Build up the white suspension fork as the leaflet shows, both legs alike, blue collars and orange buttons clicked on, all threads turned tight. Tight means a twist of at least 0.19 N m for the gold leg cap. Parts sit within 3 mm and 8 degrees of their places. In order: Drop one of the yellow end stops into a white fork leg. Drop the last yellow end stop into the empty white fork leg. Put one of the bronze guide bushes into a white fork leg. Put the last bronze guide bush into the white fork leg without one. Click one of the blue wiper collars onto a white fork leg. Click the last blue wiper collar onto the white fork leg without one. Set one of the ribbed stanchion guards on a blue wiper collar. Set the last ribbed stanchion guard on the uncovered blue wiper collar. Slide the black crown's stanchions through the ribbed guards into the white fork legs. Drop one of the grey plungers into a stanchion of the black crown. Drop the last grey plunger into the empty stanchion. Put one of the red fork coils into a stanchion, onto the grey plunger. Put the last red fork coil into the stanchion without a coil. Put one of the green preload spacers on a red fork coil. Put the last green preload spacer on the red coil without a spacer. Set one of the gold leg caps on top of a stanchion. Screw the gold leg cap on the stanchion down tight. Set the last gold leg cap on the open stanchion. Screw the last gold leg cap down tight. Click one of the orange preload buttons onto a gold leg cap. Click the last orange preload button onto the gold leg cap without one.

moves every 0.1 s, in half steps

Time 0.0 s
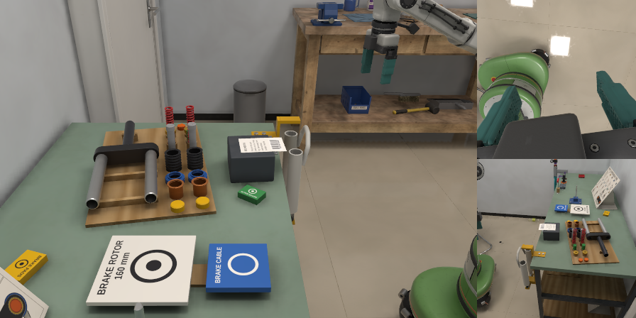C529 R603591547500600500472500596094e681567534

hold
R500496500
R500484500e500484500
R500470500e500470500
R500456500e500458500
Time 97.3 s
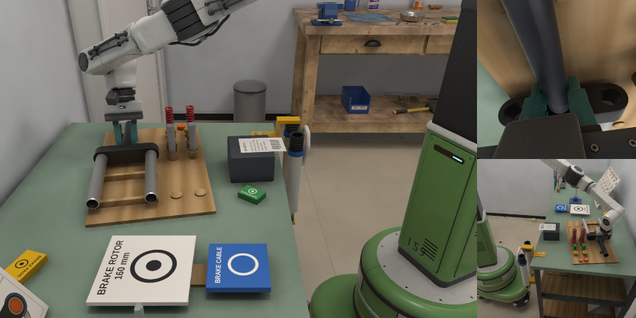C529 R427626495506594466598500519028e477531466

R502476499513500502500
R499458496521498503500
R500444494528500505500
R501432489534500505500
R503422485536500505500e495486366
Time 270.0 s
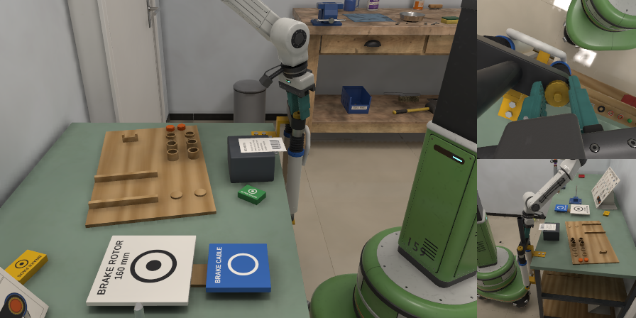C529 R545610519520597514556500417030e476499485

hold
hold
R500504503
hold
R501504502500498500500
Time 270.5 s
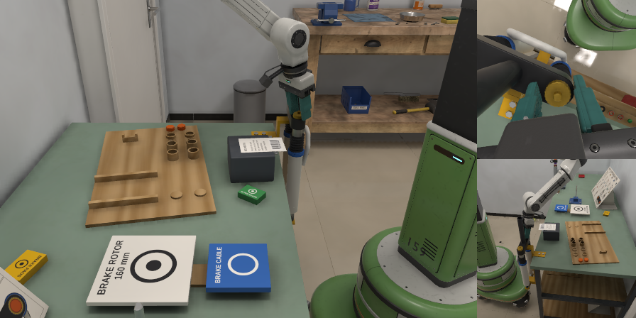C529 R545610519520597514556500417041e475500485

R500504503500480500500
R498504501500456500500e489538469
R497504500500426500500
R497504503500404500500e490590437
R497504503500394500500
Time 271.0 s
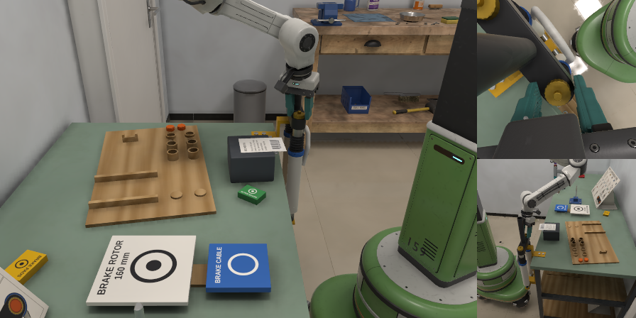C529 R545610519511597521589500454041e473513475

R495502504500392500500e515600450
R495502504503390500500e527596461
R494500502501390502500
R493500501501392502500e544592475
R494502500500396500500
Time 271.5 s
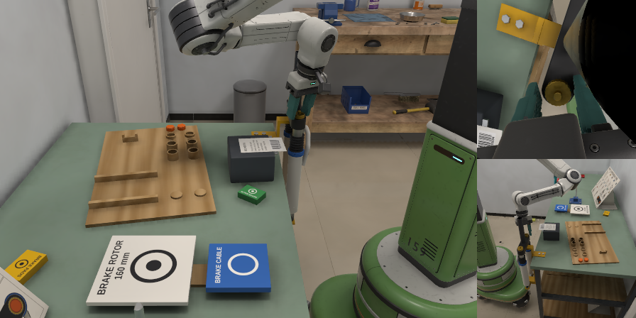C529 R543610519488597520587500550041e480538465

R497502500501414502500e544566486
R497504500501436502479
R497504500501466502500
hold
hold
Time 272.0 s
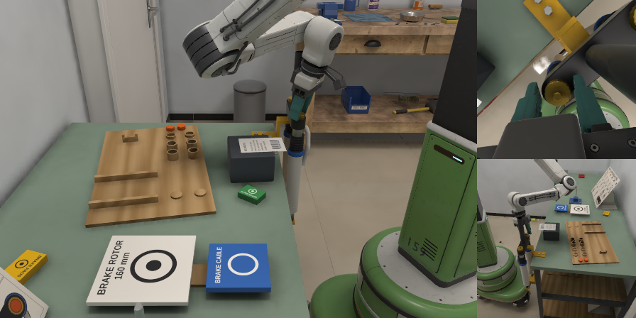C529 R543610519480597513553499585040e488549462

R498504501498500501500
hold
hold
hold
R500504503500506500500
R500504503500524500500
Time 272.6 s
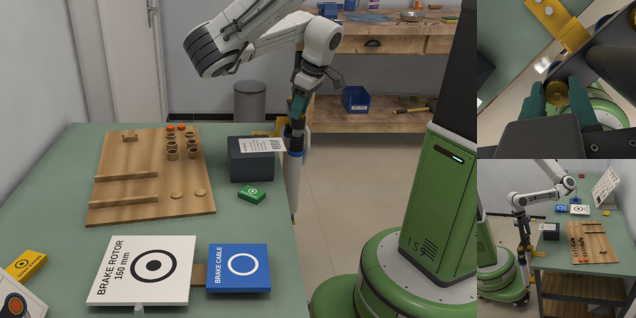C529 R543610519480597513553500585030e488549462

R501504504500548500500e474464512
R504504505500576500500
R504504505500598500500e453422522
R504504505501608502500
R505504503501610502500e461404534
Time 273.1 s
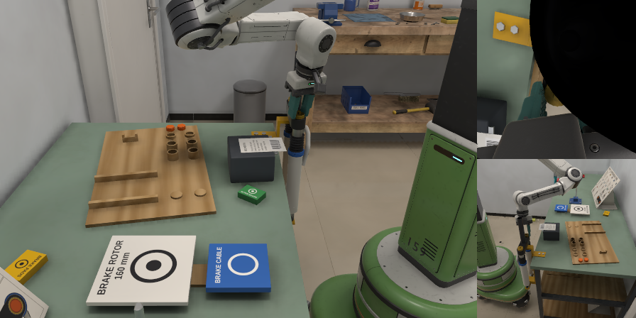C529 R544610519491597522592500540030e478533466

R507504502500610500500
R506504500500612500500e479400550
R507504499500612500500
R506504498500610500500e505400570
R504504499502590499500
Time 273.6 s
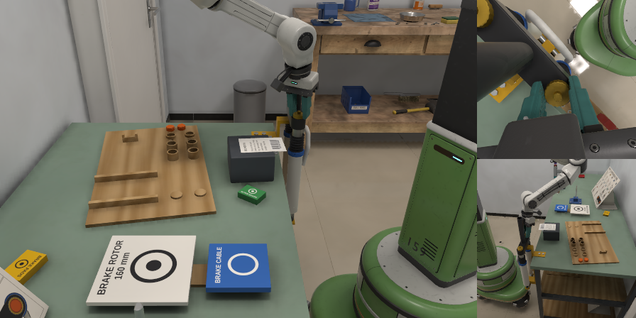C529 R545610519515597518579500439031e474507479

R503504500502568499500
R503504500502538499500e512466532
hold
R501504502501508502500
hold
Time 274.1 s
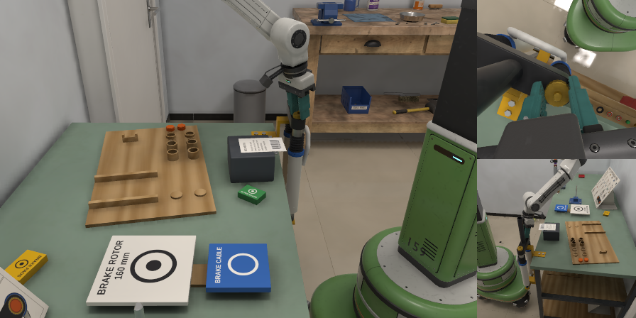C529 R545610519520597514558500418030e476499486

hold
R501504502502504499511
hold
hold
hold
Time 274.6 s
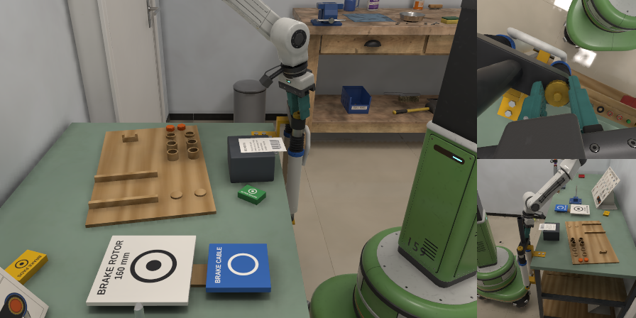C529 R545610519520597514557500418030e476499486

hold
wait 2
R500504500500502500500
hold
hold
R491474502498502501496
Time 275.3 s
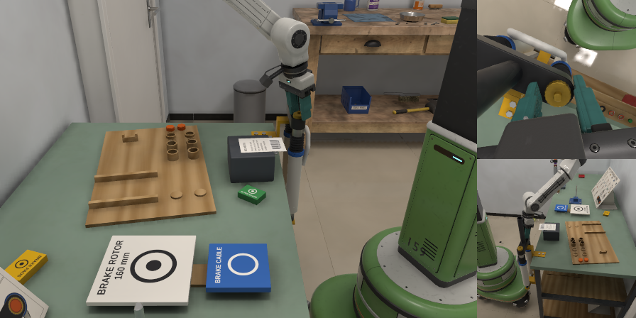C529 R545610519520597514556500417041e476499486

R477450507497504503500
R445456513497508508500e480462467
R412482521495512512500e470494444
R393498524493514514500e475500450
R390500526495514515500e480504456
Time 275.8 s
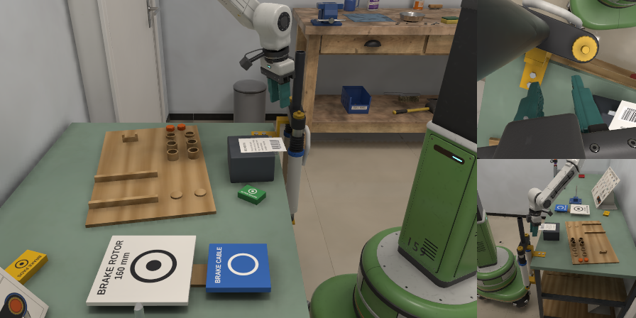C529 R528602523512599509549501413037e471492478

R390500526495514515500e485502465
R392500525493514517500e491494481
R392500528493514517500e495500488
R392500528493514517500e494512484
R389498525493514517500e496506490
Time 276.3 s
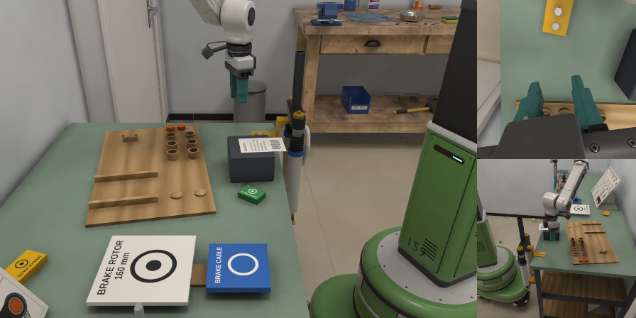C529 R499602530499600502537502407037e468493471

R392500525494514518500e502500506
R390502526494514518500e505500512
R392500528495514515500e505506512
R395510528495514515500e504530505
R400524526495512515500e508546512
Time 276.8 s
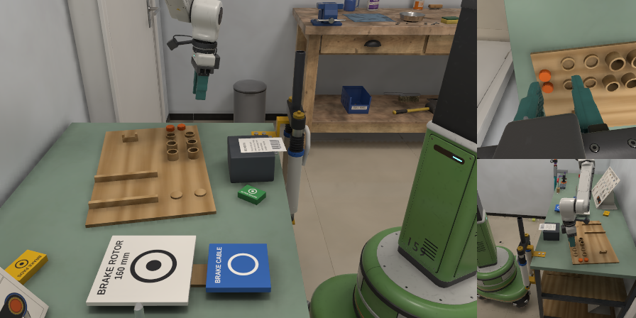C529 R470603537484599497525501403037e469496473

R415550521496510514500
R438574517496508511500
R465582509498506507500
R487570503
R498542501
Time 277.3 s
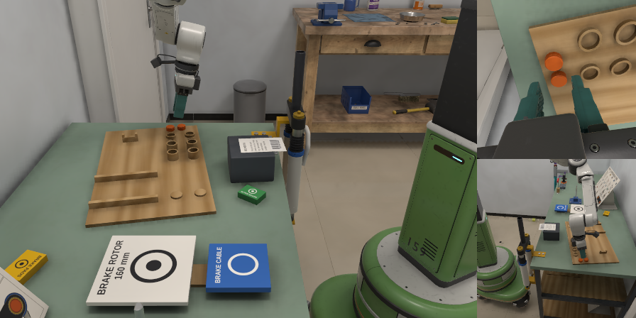C529 R455620540477597495518499402037e474513478

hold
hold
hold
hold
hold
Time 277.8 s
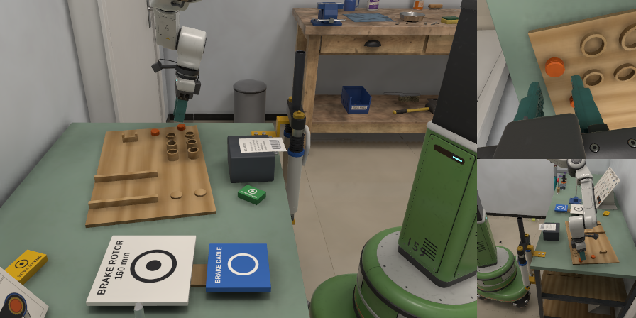C529 R455622540477597495518500402037e475514478

hold
R503516500
R503532500
R503540500
R500534500
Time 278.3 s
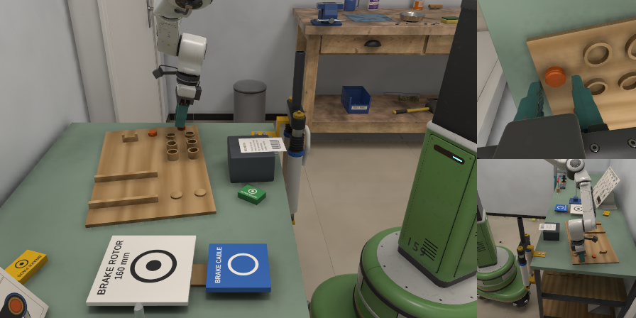C529 R455627540477597495519500402037e477519479

R502520499
hold
hold
R500500500500500500478
hold
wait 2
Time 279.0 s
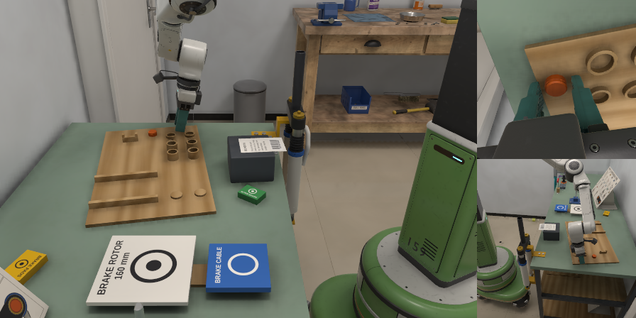C529 R455630540477597495518500402037e478521480

hold
hold
hold
hold
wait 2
R500468500
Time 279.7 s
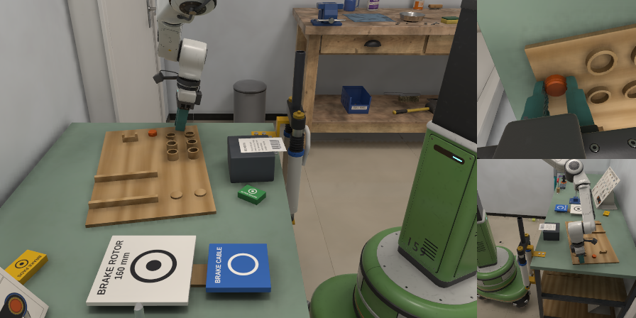C529 R455630540477597495518500402025e478521480

R501434502
R503406503e471426485
R511398504500498500500e474420488
R523396509500494500500e481420493
R542404514499492498500e490432501
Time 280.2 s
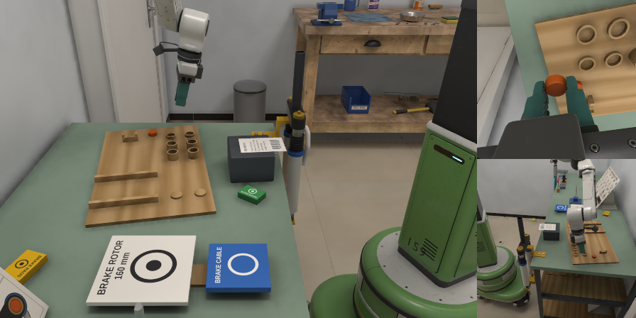C529 R457610541476597496519501402025e471503476

R559416523497490500500e502440517
R576434530498488501500e511456531
R590456536500486500500e520472544
R597472538499484498500e527486553
R602486538499482498500e533498556
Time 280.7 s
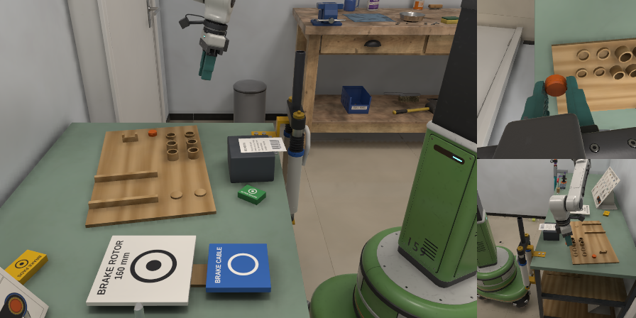C529 R478592549477597492531500405025e475493485

R602494538500482500500e539506564
R602500538500484500500e542508561
R602500538500484500500e545510559
R602498538500482500500e550508557
R605502533500482500500e554518559
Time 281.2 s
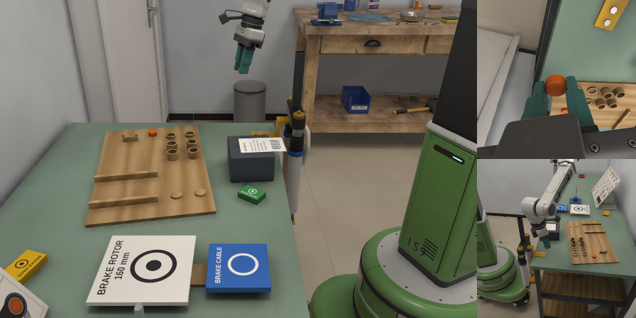C529 R506591560478597489546500411025e486495501

R606500522500484500500e549512547
R605500505500486500500e544508541
R601498479500488500500e532502528
R594504453500490500500e519504516
R579512439502492499500e508500506
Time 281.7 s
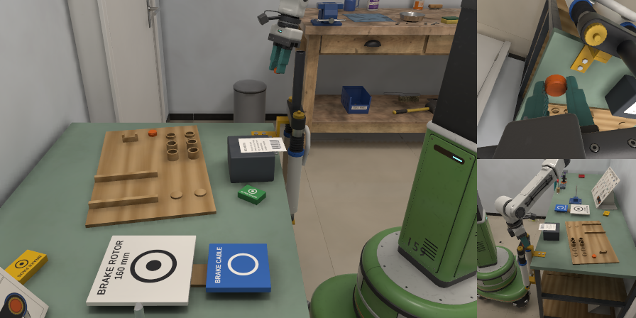C529 R530591560479597486556500417025e496496511

R567532434499494498500e507514505
R540544455499496498500
R519554479
R505538493
hold
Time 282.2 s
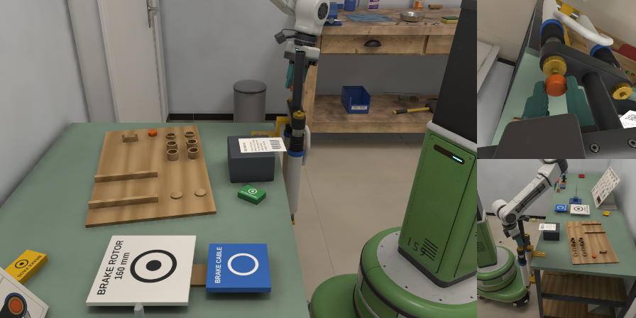C529 R543602548481597485560500420025e499503512

hold
hold
R500510500
R500522500500498500500
R500526500
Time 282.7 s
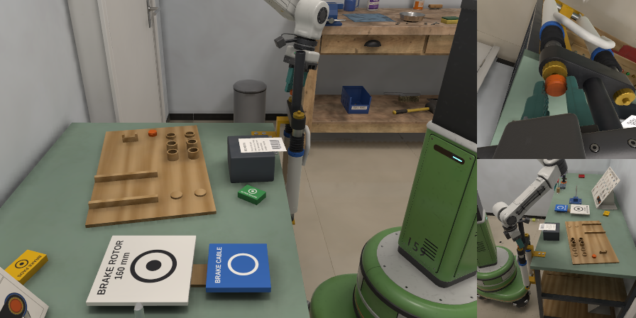C529 R542605548481597485560500420025e499505512

R500520500
R500512500
R500504500
hold
hold
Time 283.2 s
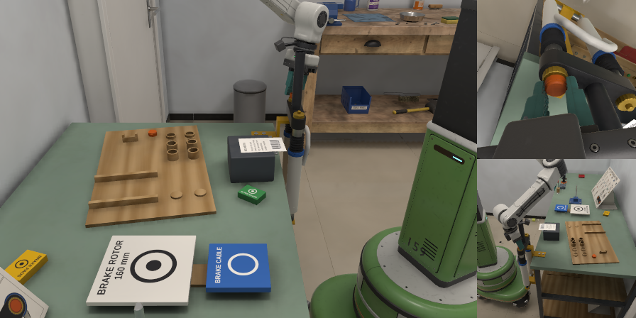C529 R543607548481597485560500420025e500507512

R500508500e505500503
R500514500
hold
hold
R499504498
R499498498
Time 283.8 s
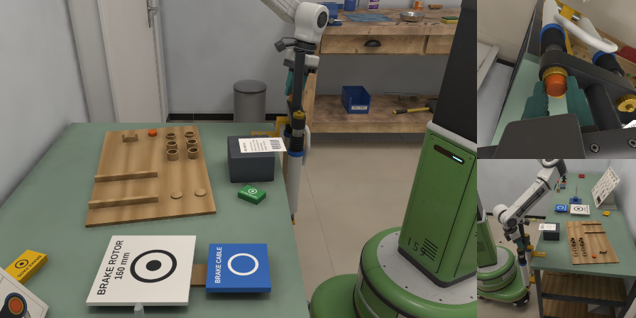C529 R543607548481597485560500420025e500506512

R499496498
R500496500
hold
hold
R500496500500500500510
R500496500500500500508
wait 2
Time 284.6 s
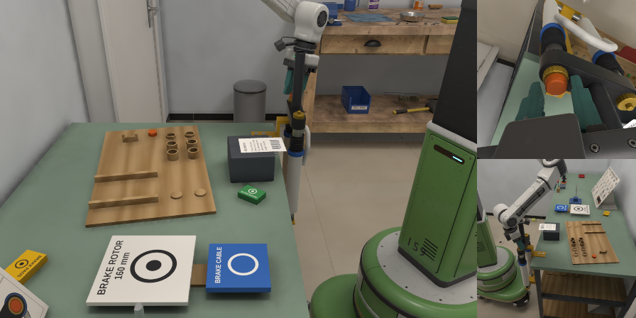C529 R542606548481597486560500420035e500506512

hold
hold
hold
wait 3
R497470500
R490440504500500500504e482456494
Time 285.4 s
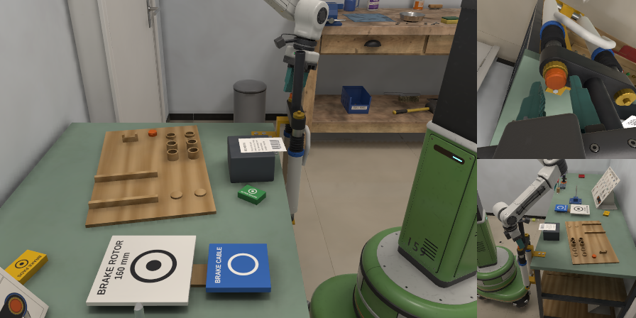C529 R542602548481597486560500420033e499505512

R462436511500498500500
R432450519502494499500
R409472518506490498500
R400490513507486496500e447488448
R398500504509480495500e446494441
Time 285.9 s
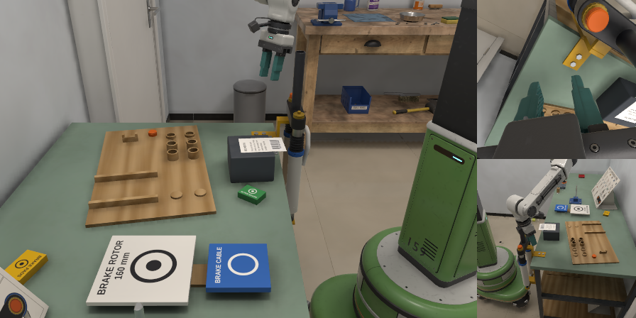C529 R521593552484598488567502426037e488497503

R397500497512476492500e443498431
R397502488515474493500e443500425
R399500484515470493500e446500420
R399500481516470491500e453504422
R399500481516468491500e458506418
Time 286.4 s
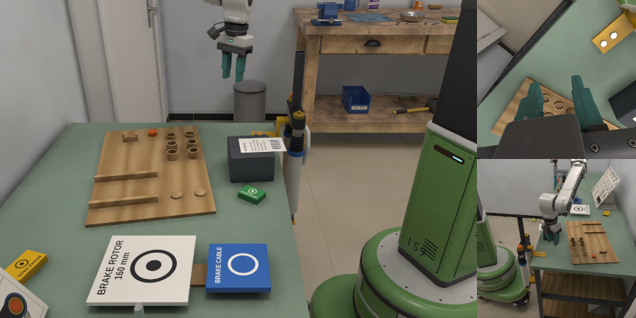C529 R494594548493600499584505446037e474497483

R399500481516468491500e465514419
R401500483516470491500e470514420
R398498483516470491500e477516430
R398502483516468491500e482520434
R398506483516468491500
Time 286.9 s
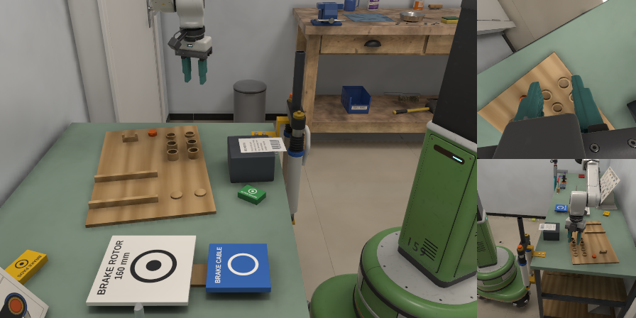C529 R467594544500599512597503474037e467501463

R403516483515470493500
R416542486513474494500
R433566490512480495500
R459588493507488499500e517564501
R480596496503494500500e522560516
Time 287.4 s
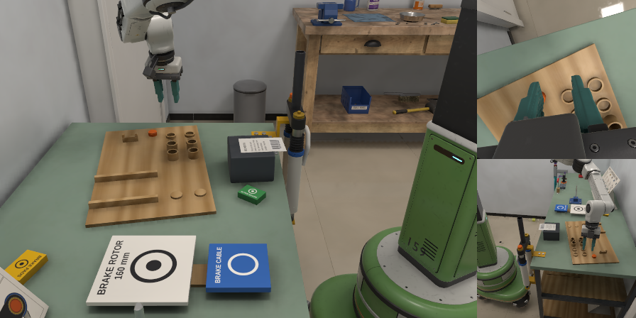C529 R449610540502598522600500492037e468515455

R496586501e524556522
R500568500e521546519
R503538500e512524511
hold
hold
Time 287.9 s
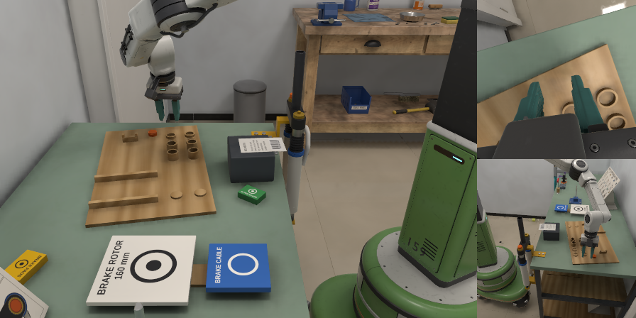C529 R449622540502598522600500493037e472525459

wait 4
R500498500
hold
hold
hold
R476498481
R450500464
